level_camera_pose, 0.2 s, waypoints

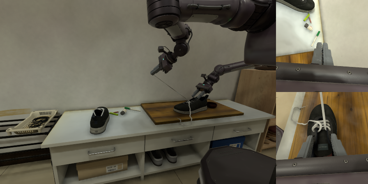R 449 277 963, -71 64 -30, -39 0 92, 40. L 91 84 792, -62 63 47, 0 -60 80, 1. Base. Camera 808, 1 25 97, 100 -2 0
R612569491429564470461500592040 L523521448438563547500440580001 B500500500

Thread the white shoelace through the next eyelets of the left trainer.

R612570491429564470461500592040 L523521445437563545498440580000
